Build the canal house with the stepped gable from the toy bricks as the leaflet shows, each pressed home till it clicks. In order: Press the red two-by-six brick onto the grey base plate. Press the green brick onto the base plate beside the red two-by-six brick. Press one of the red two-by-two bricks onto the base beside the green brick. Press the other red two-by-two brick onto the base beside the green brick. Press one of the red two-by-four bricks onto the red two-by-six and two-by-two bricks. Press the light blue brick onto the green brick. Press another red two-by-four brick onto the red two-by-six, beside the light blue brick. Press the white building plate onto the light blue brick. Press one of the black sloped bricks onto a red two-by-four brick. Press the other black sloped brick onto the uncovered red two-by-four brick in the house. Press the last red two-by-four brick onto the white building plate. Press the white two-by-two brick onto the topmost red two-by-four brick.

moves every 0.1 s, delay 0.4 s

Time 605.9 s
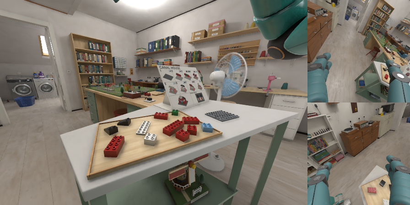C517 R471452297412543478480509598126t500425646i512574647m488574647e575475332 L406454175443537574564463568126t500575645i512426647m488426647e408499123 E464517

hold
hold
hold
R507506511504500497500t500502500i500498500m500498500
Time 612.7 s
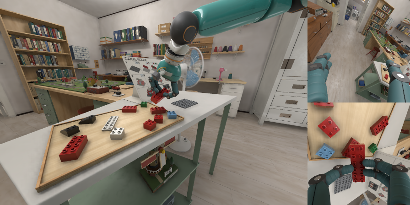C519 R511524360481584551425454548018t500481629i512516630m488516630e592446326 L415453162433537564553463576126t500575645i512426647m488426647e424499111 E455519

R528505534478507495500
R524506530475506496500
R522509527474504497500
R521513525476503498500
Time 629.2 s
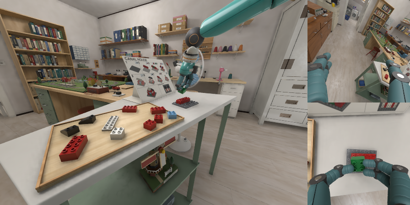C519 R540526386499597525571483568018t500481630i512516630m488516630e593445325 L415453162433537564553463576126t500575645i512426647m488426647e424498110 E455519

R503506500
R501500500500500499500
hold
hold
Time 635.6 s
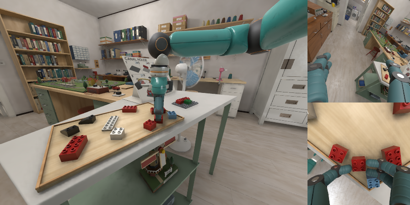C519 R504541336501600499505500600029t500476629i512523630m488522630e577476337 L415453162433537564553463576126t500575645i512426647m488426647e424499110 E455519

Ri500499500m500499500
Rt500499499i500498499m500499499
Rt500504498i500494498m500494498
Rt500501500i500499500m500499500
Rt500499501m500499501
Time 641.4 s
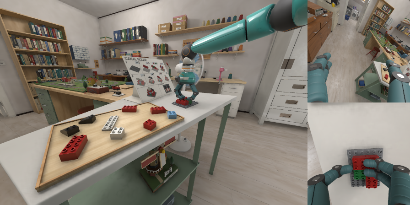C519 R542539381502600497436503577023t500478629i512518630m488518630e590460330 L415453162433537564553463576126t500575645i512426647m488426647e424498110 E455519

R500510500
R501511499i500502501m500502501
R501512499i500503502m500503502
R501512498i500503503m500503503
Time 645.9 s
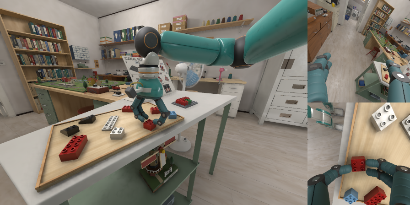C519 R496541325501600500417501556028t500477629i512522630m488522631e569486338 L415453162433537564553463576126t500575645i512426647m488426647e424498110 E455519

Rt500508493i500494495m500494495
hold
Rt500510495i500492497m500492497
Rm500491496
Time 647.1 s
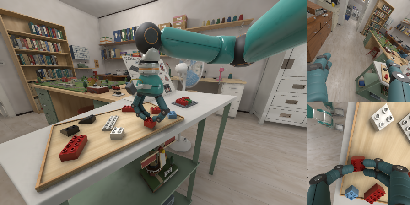C519 R496535326501600500417501556018t500481630i512517630m488517630e569483338 L415453162433537564553463576126t500575645i512426647m488426647e424498110 E455519

R534490537519505506500
R532493535519505505500
R533495536519506503500e501420469
R535496538517506502500e494442474
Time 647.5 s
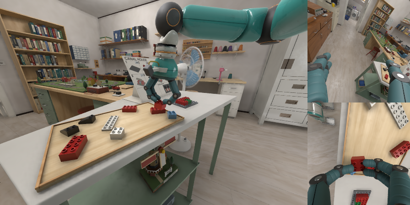C519 R509526340491598519422482560018t500481630i512517630m488517630e588462332 L415453162433537564553464576126t500575645i512426647m488426647e424498110 E455519

R536498542514507501500e496465481
R538501543510507499500
R536503541500507497500
R532502539489506496500
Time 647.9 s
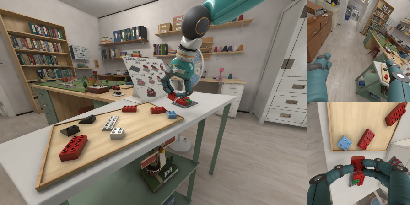C519 R523524357490589545428462558018t500481630i512517630m488517630e592431319 L415453162433537564553463576126t500575645i512426647m488426647e424498111 E455519

R528502536482505497500
R524503533478504498500
R523506530476503499500
R523509529476503500500
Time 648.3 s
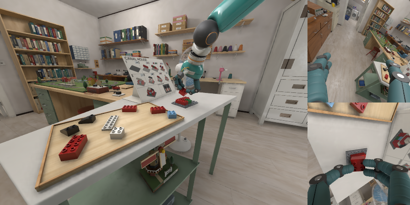C519 R539524375498589546433464565018t500481630i512517630m488517630e590426316 L415453162433537564553463576126t500575645i512426647m488426647e424498110 E455519

R522514526479502500500
R517522519486502500500
R511522512493501499500
R506512505497501499500
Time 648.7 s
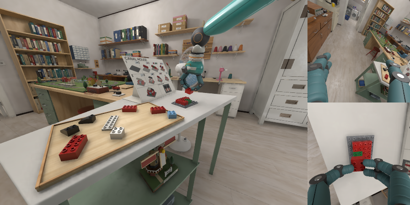C519 R549527387501599514436490576018t500481630i512517630m488517630e593443324 L415453162433537564553463576126t500575645i512426647m488426647e424498110 E455519

hold
hold
R500500501501500499500
hold
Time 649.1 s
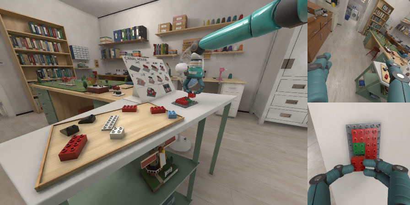C519 R554534393500600498438501578018t500481630i512517630m488517630e591461330 L415453162433537564553463576126t500575645i512426647m488426647e424498110 E455519

R500500500
R500502500
R499507501499499500500
R498512501
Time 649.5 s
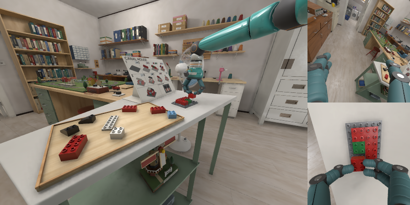C519 R554534393501600499438501578018t500481630i512517630m488517630e591461330 L415453162433537564553463576126t500575645i512426647m488426647e424498110 E455519

R497513501499500500500
R497511500
R498508500
R499506500
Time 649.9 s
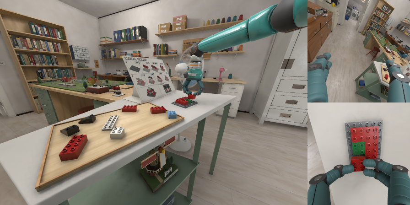C519 R554537393501600498437502578018t500481630i512517630m488517630e590464331 L415453162433537564553464576126t500575645i512426647m488426647e424498110 E455519

R500505500t500511494m500492497
R500506500
R500511499
R500514498
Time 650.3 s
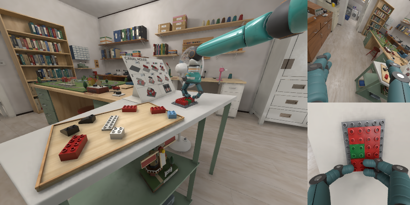C519 R553541393501600498437502578018t500481630i512517630m488517630e589466331 L415453162433537564553463576126t500575645i512426647m488426647e424498110 E455519

R500514498
R500514498
hold
hold
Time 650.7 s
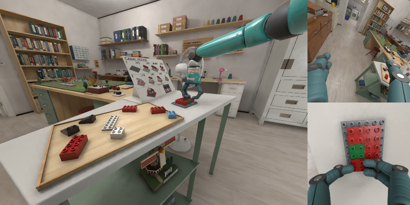C519 R553541394501600499438501578019t500481629i512517630m488517630e589467332 L415453162433537564553463576126t500575645i512426647m488426647e424498111 E455519

R500506499t500507497i500495498m500495498
R500500499t500501500i500499500m500499500
R500499499t500499500i500501500m500501500
R500498499t500498500i500502500m500502500
R501494499
R502492498
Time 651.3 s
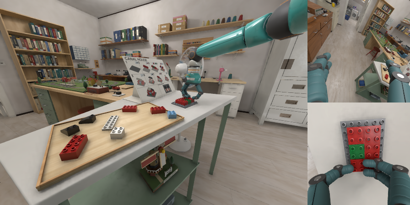C519 R553541393501600498437502578019t500481630i512516629m488516630e589466331 L415453162433537564553463576126t500575645i512426647m488426647e424498110 E455519

R505495493i500502501m500501501
R508499490m500501501
R506504493m500502501
R502508497
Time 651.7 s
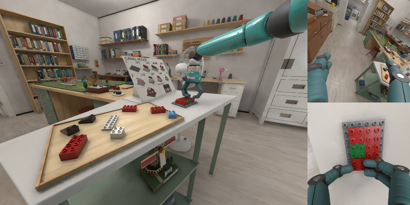C519 R553539393501600498437502578022t500479630i512518630m488518630e590465331 L415453162433537564553463576126t500575645i512426647m488426647e424498110 E455519

R500511499m500501500
R500511500
R500513499i500502501
R501513499i500502502m500502502
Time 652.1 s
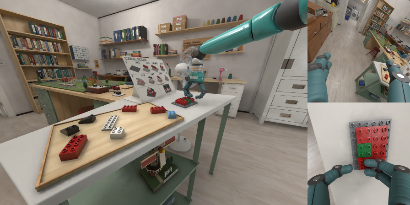C519 R556540390501600498437502578024t500479630i512519630m488519630e592462329 L415453162433537564553463576126t500575645i512426647m488426647e424498110 E455519

Ri500503503
Ri500504505m500504505
Ri500505505m500505505
Ri500506506m500506506
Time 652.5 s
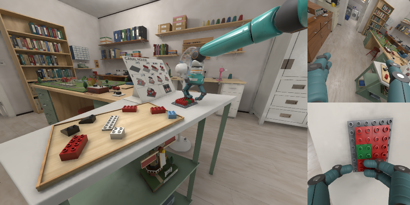C519 R555542390500600499437501578022t500479630i512517627m488517627e592463330 L415453162433537564553463576126t500575645i512426647m488426647e424498111 E455519

R501510498i500507506
R501502498i500507506m500507506
R501492498t500497500i500511506m500510506
R496482498501501500500i500511505m500510505
R490473497505502500500t500498500i500504501m500504501
R480473492513504500500i500498497m500498497
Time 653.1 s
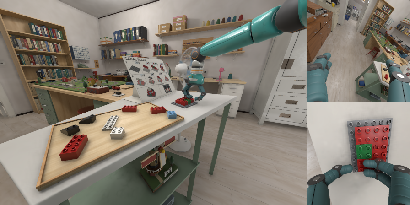C519 R555541390500600499437501578022t500479630i512518629m488518629e592462330 L415453162433537564553463576126t500575645i512426647m488426647e424498111 E455519

R471479488520506501500i500495497m500496497
R468486485523506503500i500496497m500497497
R467491485524506505500e495464488
R466494484523507508500
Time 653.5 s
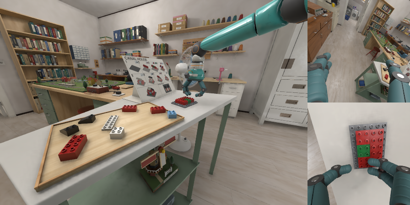C519 R552533389501600505439497579034t500476630i512527634m488527634e593451326 L415453162433537564553463576126t500575645i512426647m488426647e424498110 E455519

R462495483521507511500
R458496482514508514500
R452496483508509516500
R450497483501510516500
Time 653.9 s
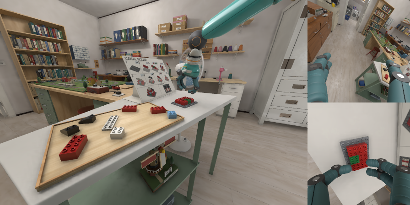C519 R539527384498592539447466578030t500476630i512523631m488523631e592436322 L415453162433537564553463576126t500575645i512426647m488426647e424498110 E455519

R450498483496510516500
R450500483493510515500
R450501483490510512500
R454502486484509506500
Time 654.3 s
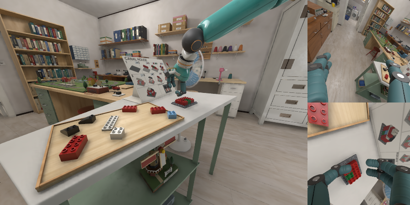C519 R519525376487582556466443575030t500476630i512523630m488523630e593451327 L415453162433537564553463576126t500575645i512426647m488426647e424498110 E455519

R459503488479508500500
R462504489476507496500
R464505489475506493500
R464507489477506490500
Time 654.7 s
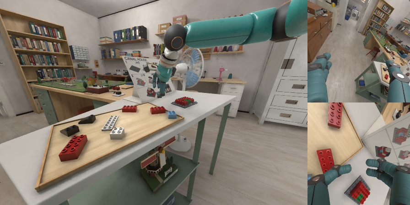C519 R498525369478585548489449585030t500476630i512523630m488523630e582476335 L415453162433537564553463576126t500575645i512426647m488426647e424498110 E455519

R465510489481506490500
R472517491487505492500
R483521495493503495500
R492515498497502498500
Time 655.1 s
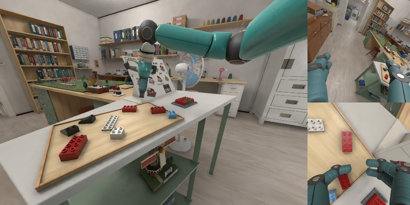C519 R482527364489598517497483598030t500476630i512523630m488523630e556485341 L415453162433537564553464576126t500575645i512426647m488426647e424498110 E455519

hold
hold
hold
R499508500500499500500
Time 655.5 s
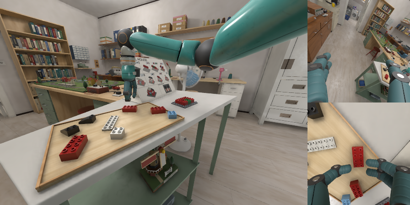C519 R472534360500600500502500600030t500476630i512523630m488523630e542489340 L415453162433537564553464576126t500575645i512426647m488426647e424498110 E455519

R499514501501498500500
R499515501
R500511500
R500508500
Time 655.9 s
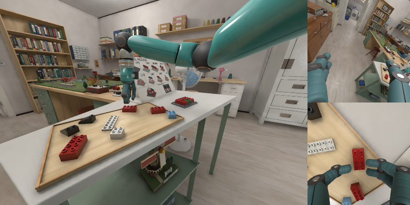C519 R471535360500600500503500600030t500476630i512523630m488523630e542489340 L415453162433537564553463576126t500575645i512426647m488426647e424498110 E455519

R500505500e500498500
hold
hold
hold
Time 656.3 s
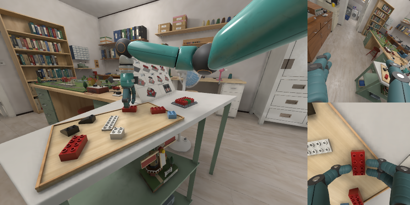C519 R471540360500600501501499600030t500476630i512523630m488523630e542492339 L415453162433537564553463576126t500575645i512426647m488426647e424498110 E455519

Rt500507500i500492500m500492500
Rt500510500i500489500m500488500
Rt500510500i500490500
Rt500504500i500498500m500498500
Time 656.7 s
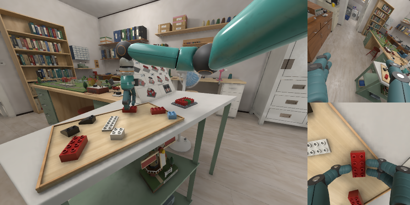C519 R471542360500600501501499600030t500476630i512523630m488523630e542491339 L415454162433537564553464576126t500575645i512426647m488426647e424499111 E455519

Rt500501496i500497497m500497497
Rt500505494i500494495m500494495
Rt500508493i500491495m500492495
Ri500493496
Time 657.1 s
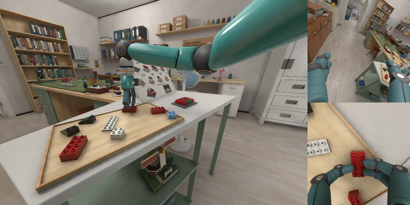C519 R471541360500600501501499600018t500481631i512517632m488517632e542491339 L415454162433537564553463576126t500575645i512426647m488426647e424499111 E455519

Rt500511494i500491497m500492497
hold
hold
Rt500506497i500496498m500496498
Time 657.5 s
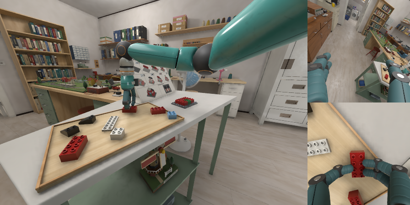C519 R471542360500600501501499600019t500480630i512516630m488516630e542491339 L415454162433537564553463576126t500575645i512426647m488426647e424499110 E455519

Rt500500499i500500499m500500499
Rt500498500i500502500m500502500
Rt500497500i500503500m500503500
Rt500495500i500506500m500506500
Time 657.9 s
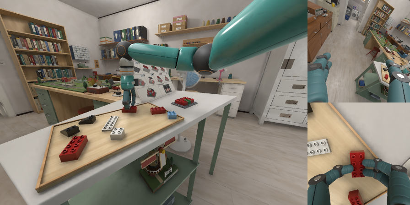C519 R471542360500600501501499600018t500480630i512516631m488515631e542491339 L415454162433537564553463576126t500575645i512426647m488426647e424499111 E455519

Rt500497500i500506500m500506500
hold
hold
hold
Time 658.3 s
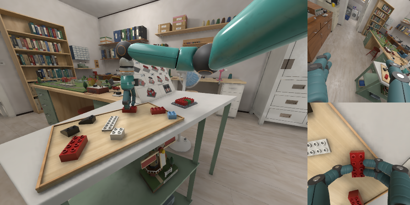C519 R471542360500600501501499600024t500477630i512519631m488518630e542491339 L415454162433537564553463576126t500575645i512426647m488426647e424499111 E455519

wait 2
R500499499
R500499499500501500500
R500500499
hold
R500501500
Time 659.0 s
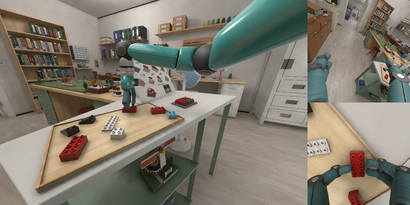C519 R471541360500600501501499600030t500476630i512523631m488523630e542491339 L415454162433537564553463576126t500575645i512426647m488426647e424499111 E455519

Rt500507500i500496500m500496500
Ri500488500m500489500
Rt500506500i500489500m500489500
Ri500495500m500495500
Rt500500498i500499498m500499499
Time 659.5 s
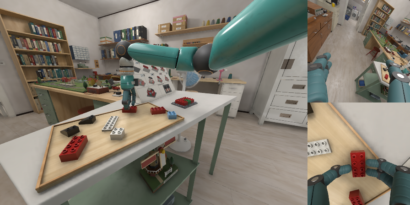C519 R471542360500600501502499600030t500476630i512523631m488523630e542491339 L415454162433537564553463576126t500575645i512426647m488426647e424499111 E455519

Rt500505496i500496497m500497497
Rt500508494i500493495m500494495
Rt500510494m500493496
Rt500511494i500491496m500491496
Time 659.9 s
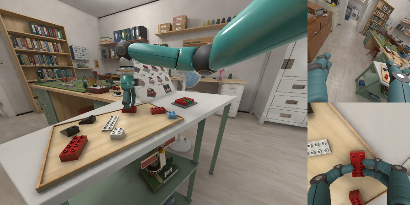C519 R471541360500600501502499600018t500480631i512516632m488516632e542491339 L415454162433537564553463576126t500575645i512426647m488426647e424499111 E455519

hold
hold
R501485500501501500500
R504471501503502502500
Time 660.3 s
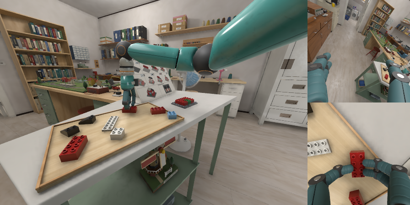C519 R471542360500600501502499600018t500480629i512516630m488516630e542491339 L415454162433537564553463576126t500575645i512426647m488426647e424499111 E455519

R514468505509505508500
R525476507516507512500
R530483508520508515500
R530489509521509515500
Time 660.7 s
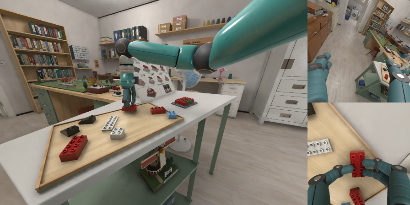C519 R472535360499600503503497600018t500480630i512516631m488515630e544489340 L415454162433537564553463576126t500575645i512426647m488426647e425499110 E455519

R531492510521510515500
R534493511519512514500
R541494514512515510500e547476485
R547495517504518507500
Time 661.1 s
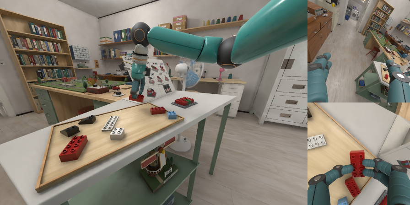C519 R483527364481593531518472594018t500480630i512516631m488515630e567485338 L415454162433537564553464576126t500575645i512426647m488426647e424499111 E455519

R550496520500520505500
R549498520497520504500
R546501519490518500500
R541501518483516498500
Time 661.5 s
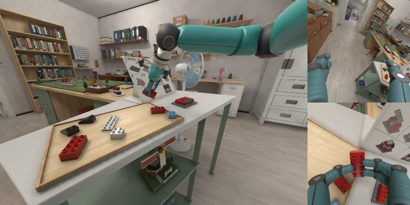C519 R500524371477582553543460581018t500480630i512516631m488515630e588475332 L415453162433537564553463576126t500575645i512426647m488426647e424498110 E455519

R535501517478513497500
R531502516475510496500
R529504515473509496500
R528507513475508497500
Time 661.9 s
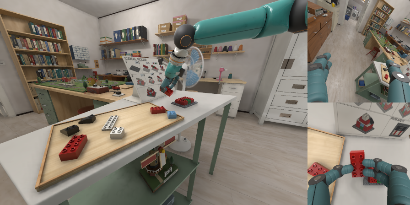C519 R520524379489588546565471571018t500480630i512516631m488515630e596461327 L415453162433537564553463576126t500575645i512426647m488426647e424498110 E455519

R524515510481506498500
R519519507488505499500
R510514504494503499500
hold
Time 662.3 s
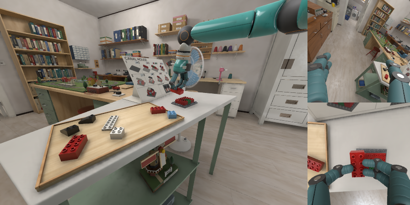C519 R533525384498599511574494568018t500480630i512515631m488515630e592466330 L415453162433537564553463576126t500575645i512426647m488426647e424498110 E455519

hold
hold
R501504501
R502508501501500499500
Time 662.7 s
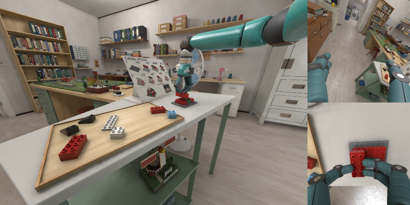C519 R538531386499600499576502564018t500480630i512515631m488515630e589471331 L415453162433537564553463576126t500575645i512426647m488426647e424498110 E455519

R501510501
R500509500
R500507500
R500506500
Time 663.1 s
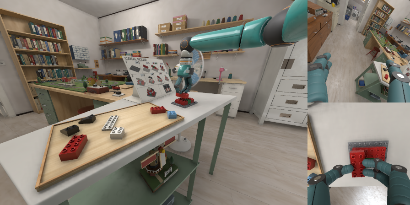C519 R539532386500600500576500564018t500480630i512515631m488515630e589472331 L415453162433537564553464576126t500575645i512426647m488426647e424498110 E455519

R498503501
R497501501
R499501501
R503501501
